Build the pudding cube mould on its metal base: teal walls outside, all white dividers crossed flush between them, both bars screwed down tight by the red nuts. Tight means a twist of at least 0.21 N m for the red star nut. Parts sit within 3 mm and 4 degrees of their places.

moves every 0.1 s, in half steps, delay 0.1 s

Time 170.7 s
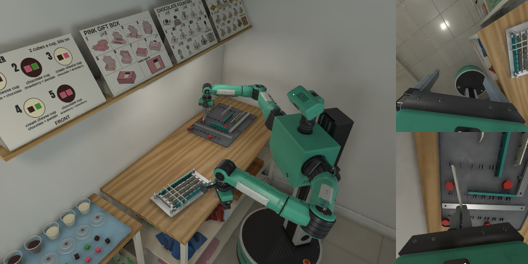C536 R522804725500600501595500468003e616751721 L535754463501600500475500597110e614713416

R480498390497480500500
R482498391499480502500
R482498388500480500500
R482496391498482499500
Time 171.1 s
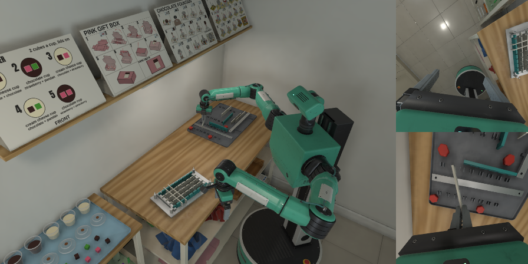C536 R517804701500600502599500483003e610748720 L535754463501600500475500597110e614713416

R481496393497482500500
R481496393499480502500
R482498394500480500500
R482498391500482500500
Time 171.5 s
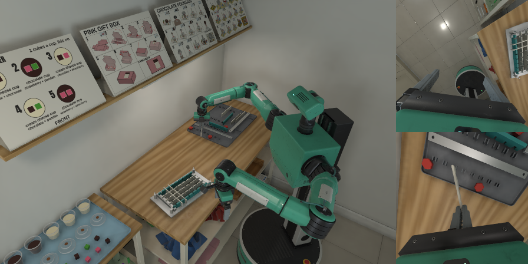C536 R513804677500600501600500498003e599745718 L535754463500600500475500597110e614713416

R481498393498482499500
R481496393498480499500e424480467
R479496391499480502500e423474462
R481496393499482502500
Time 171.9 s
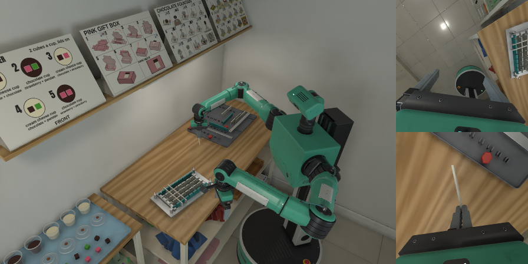C536 R508804653500600501599499512003e583742712 L535754463500600500475500597110e614712416

R482496394500482500500
R482498394500482500500
R481498393499480502500
R479498394499480502500
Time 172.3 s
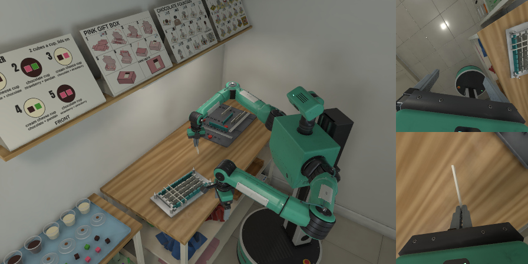C536 R504804630500600501596500526003e566737701 L535754463500600500475500597110e614713416

R479498391499480502500
R479498394500482500500e427484421
R481496393500482500500
R481496395499482502500
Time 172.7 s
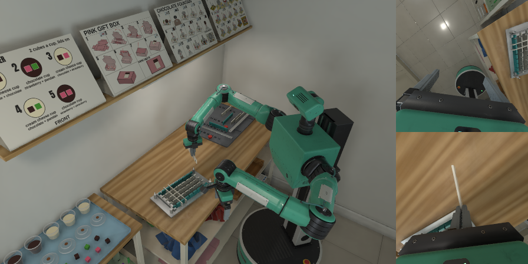C536 R499804606500600501592499540003e549734686 L535754463500600500475500597110e614713416

R481498393499480502500
R479498394499480502500
R479498394499480502500e450496402
R481498393499482502500
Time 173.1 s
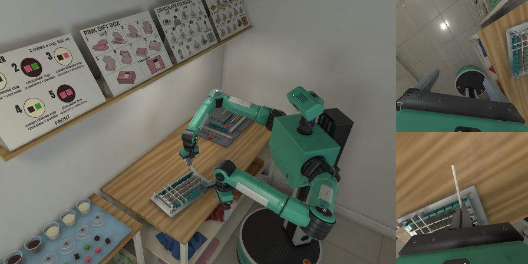C536 R495804582500600501584500554003e537734667 L535754463500600500475500597110e614713416

R479500394499482502500
R480506397500482500500
R482510407499484502500
R485518419499484502500
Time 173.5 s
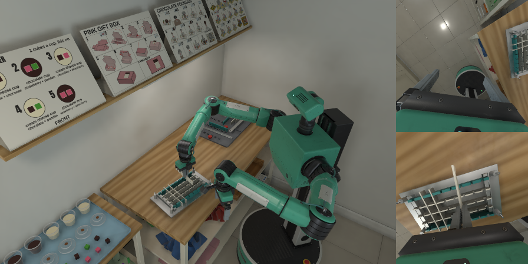C536 R490805558500600501576499565003e529734645 L535754463500600500475500597110e615713416

R489522440499488502500
R493522461499492502500
R498514480
hold
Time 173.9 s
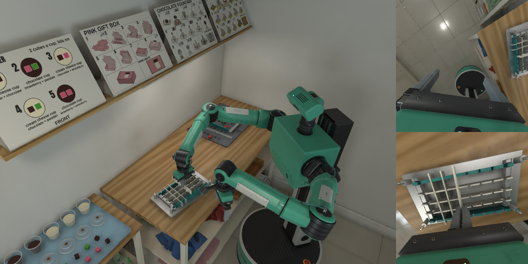C536 R488810546500600501571500571003e526738631 L535754462500600501475500597110e615713416

hold
hold
hold
hold
R501498506
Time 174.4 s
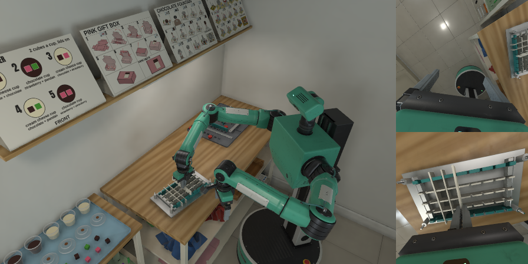C536 R488810546500600500571500571003e526738630 L535754463500600501475500597110e615713416

R501500506
hold
hold
hold
R500502500
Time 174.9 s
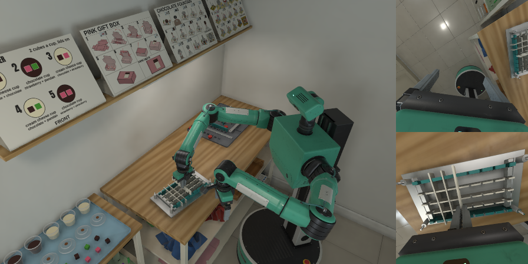C536 R488811546500600500571500571003e526739630 L535754463500600501475500597110e615713416

R501506498500498500500
R501504498
hold
hold
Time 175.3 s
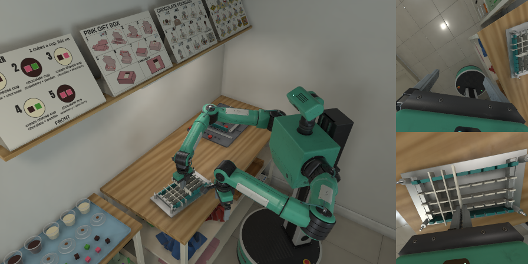C536 R488812546500600500570500571003e526739629 L535754463500600501475500597110e615713416

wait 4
R502506501
R502514501499500502500
R503518502
R502518504
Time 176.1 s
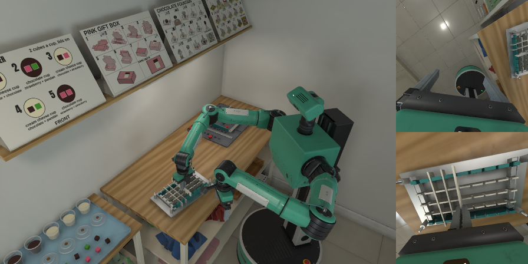C536 R488814545499600500570500571003e526740629 L535754463500600501475500597110e615713416

R500518503e499506492
R502516501
R503514500
R502514501
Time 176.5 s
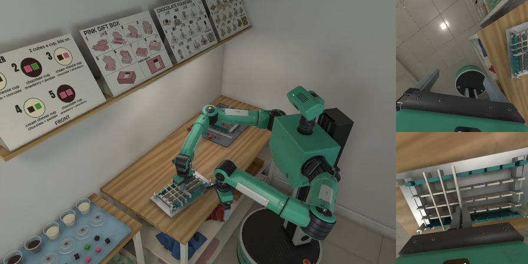C536 R488818546499600500570501571003e526741629 L535754463500600501475500597110e615713416

R502514501
R502514501
R502510501
R502504501
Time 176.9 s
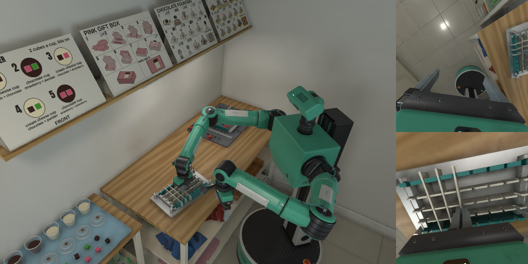C536 R488821546499600500570501571003e526743628 L535754463500600501475500597110e615713416

hold
hold
R502502501500502500512
hold
R503502502500500500500
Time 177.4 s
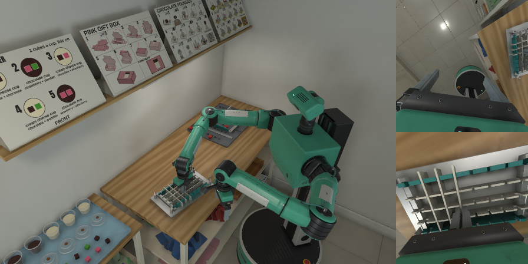C536 R488822546499600500570501571004e525744628 L535754463500600501475500597110e615713416

hold
R500482503
R500454503
R506436518500504500500
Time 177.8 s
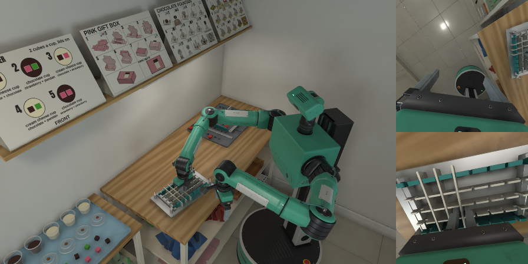C536 R488821546499600500570500571015e526743629 L535754463500600501475500597110e615713416

R519432546500508500500
R527444575500512500500
R534468596500516500500
R539488602500518497500
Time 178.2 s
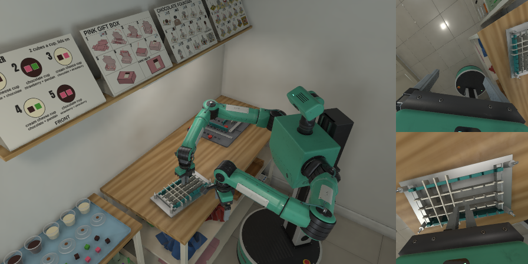C536 R491808555498600500574501567015e527736640 L535754462500600501475499597110e615713416

R539496605500518497500e532490595
R538500607501518498500
R539498602501518498500
R540498604501518498500
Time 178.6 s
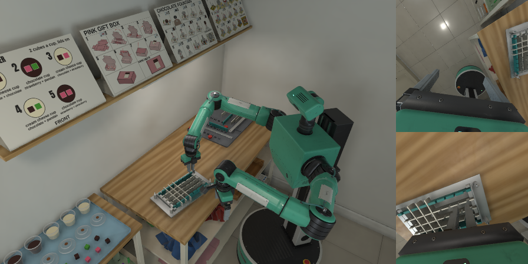C536 R498806578499600500583501556015e535733662 L535754463500600501475500597110e615713416

R539500605500518500500
R537500604500518500500
R537498604501518498500
R537498601501518498500
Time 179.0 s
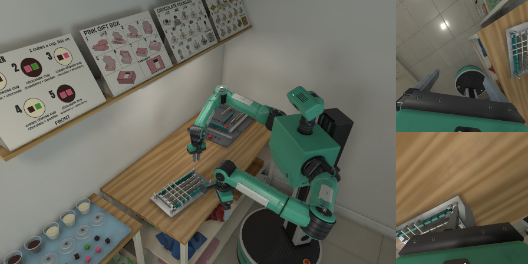C536 R506806601498600500590501544015e547735683 L535754463500600501475500597110e615713416

R539500602501518498500e577508577
R539500602501518498500
R537498601500518500500
R539498602500518500500
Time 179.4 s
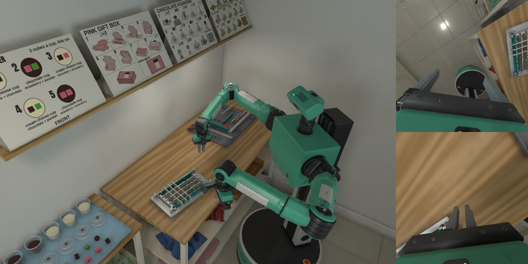C536 R514806623499600500595501531015e565737701 L535754463500600501475500597110e614713416

R539498602501518498500
R537498601501518498500
R536498600500518500500
R537498601500518500500
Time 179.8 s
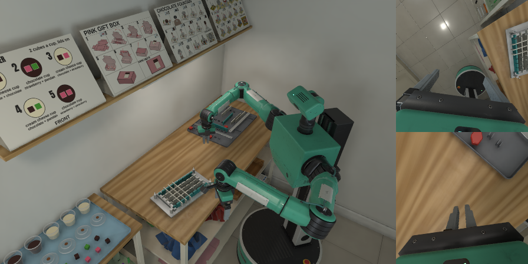C536 R521806647499600500598501518015e586742714 L535754463500600501475500597110e614713416

R539500602501518498500e594528524
R536498600503518500500e587530519
R536498600502518501500
R537498601500518500500
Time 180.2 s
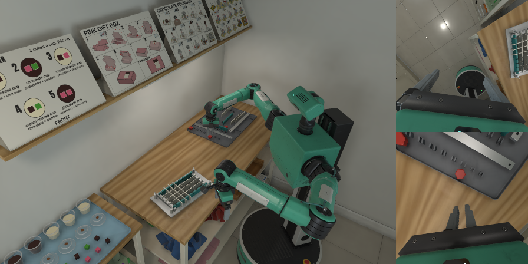C536 R529806670499600501600501504015e608749720 L535754463500600500475500597110e614713416

R537498601501518498500
R537498601503518500500e567522500
R536498600502516501500e564522497
R537498601500516500500e559516496
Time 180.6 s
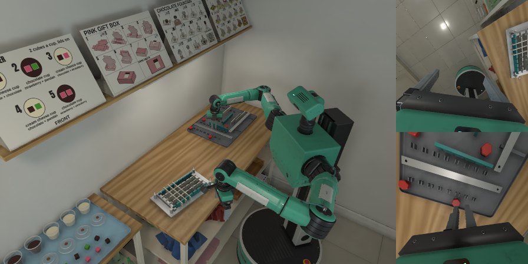C536 R537806692500600501599500490015e626754721 L535754463500600500475500597110e614713416

R537498601501518498500e549508496
R536498600503518500500e538510494
R537498601502518501500e533510493
R536498603502518501500e529504495
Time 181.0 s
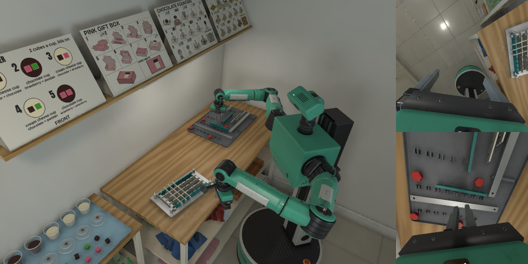C536 R545806715500600501597500477015e638757720 L535754463500600500475500597110e614713416

R537498601503518500500e521502496
R539498602501518498500e515502497
R537496601502518501500e512500497
R537500601502518501500e506498499
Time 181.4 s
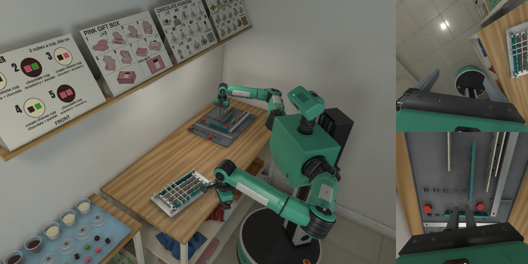C536 R552806738500600500593500463015e644758719 L535754463500600500475500597110e614713416

R536504600503518500500e493498502
R534512596503516500500e490496503
R530520585503514500500e488496503
R525526568503512500500e485500503
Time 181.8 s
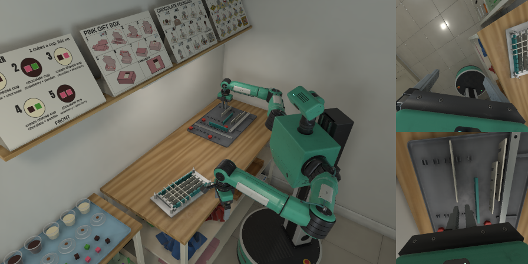C536 R560808760500600500587500451015e644758719 L535754463500600500475500597110e614713416

R518526548502510501500e489504501
R512522530502506501500e488504503
R506516515
R503508505
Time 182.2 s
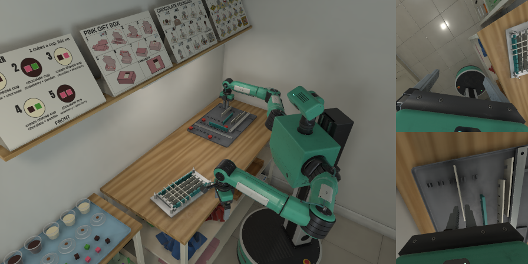C536 R564814772500600500583500445015e641758719 L535754463500600500475500597110e614713416

hold
hold
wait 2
R501498496
R502496494
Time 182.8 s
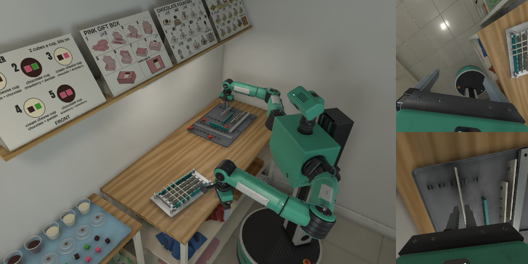C536 R564816773500600501583501445015e641758719 L535754463500600500475500597110e614713416

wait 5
R501498498
hold
hold
R501518498500502500500
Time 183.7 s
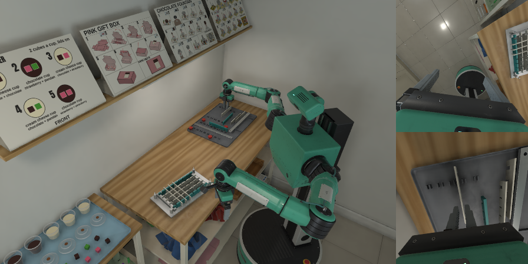C536 R564816772500600501583501445015e641758719 L535754463500600500475500597110e614713416

R501538498
R503540500
R503530500e496510499
R503516500e496510499
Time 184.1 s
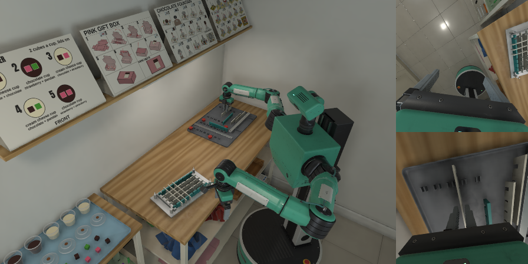C536 R564823772500600501583500444015e641759719 L535754463500600500475500597110e614713416

hold
hold
R502496497500500500485
hold
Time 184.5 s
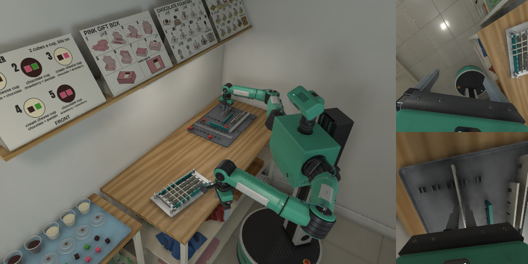C536 R564825772500600501583500444015e640760719 L535754463500600500475500597110e614713416

hold
R503498500
R503494500
R501470498
R499444494
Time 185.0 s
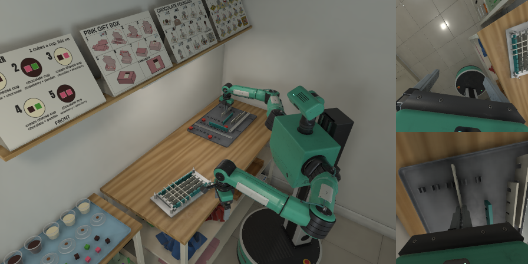C536 R564824772500600501583500444003e641760719 L535754463500600500475500597110e614713416

R495424478500496500500e507488501
R488420454500492500500e510490500
R478436429500486500500e511496499
R471462411498484499500e510500497
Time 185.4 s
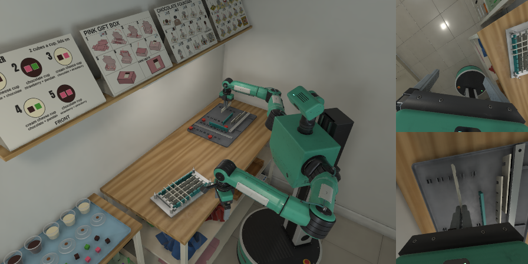C536 R562810767500600501585501447003e643757719 L535754463501600500475500597110e614713416

R467480400498482499500e507502498
R468490395498482499500e497502500
R468496395497482500500e497500500
R468498395499482502500e490498503
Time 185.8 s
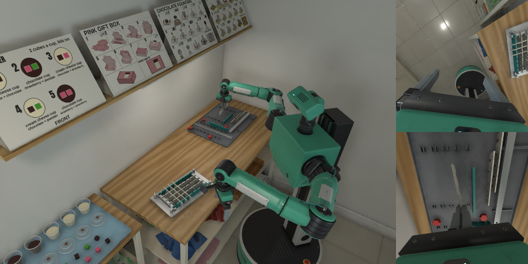C536 R556804747501600502591500458003e644758719 L535754463501600500475500597110e614713416

R468498395499482502500e482498503
R469498394497480500500e473500504
R468498393497480500500e465498505
R468498395498482499500
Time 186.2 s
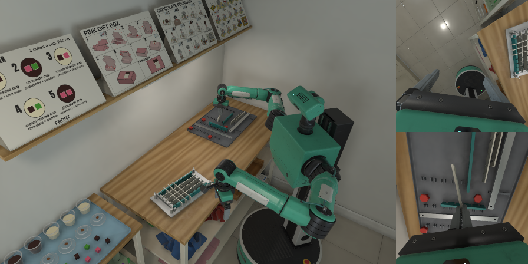C536 R549804724500600501596501471003e642757720 L535754463500600500475500597110e614713416

R468496395500482500500
R470498397499482502500e449488506
R468498395497482500500e444488506
R468498395498482499500e432486505
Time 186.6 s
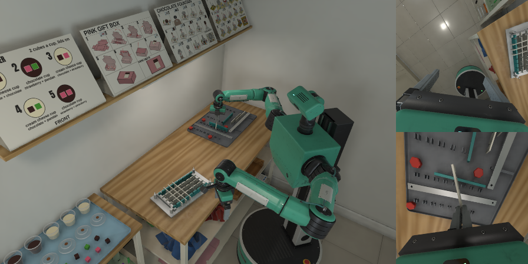C536 R541804702500600502599500485003e632755721 L535754463501600500475500597110e614713416

R470498397500482500500e429482502
R469496398499482502500e424478499
R470498399497482500500e420478495
R470498399500482500500
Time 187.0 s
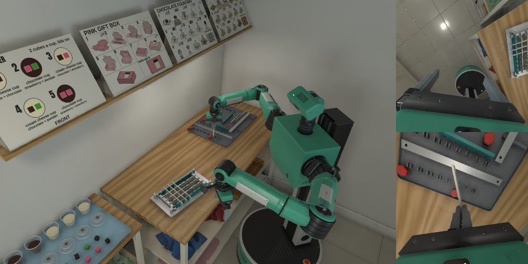C536 R534804679500600501600500499003e617751721 L535754463500600500475500597110e614713416

R469496398500480500500
R469496398500480500500
R469496398499482502500
R470498397499482502500
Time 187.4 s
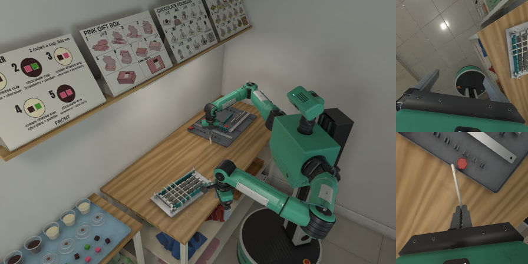C536 R527804656500600501599500514003e596745717 L535754463501600500475500597110e614713416

R470498399500482500500
R469498401500482500500e402474450
R467498400497482500500e404472441
R469496401499482502500e407476434
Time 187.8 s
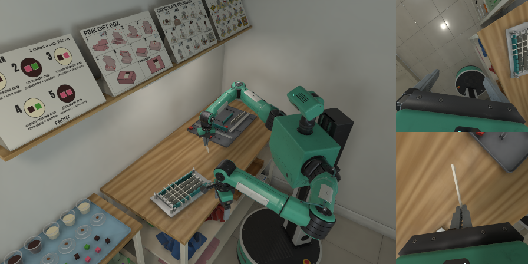C536 R519805633500600501596500527003e574740708 L535754463500600500475500597110e614713416

R469496398499482502500e409480428
R469498398499482502500e413484420
R469498398499482502500
R469498398500482500500
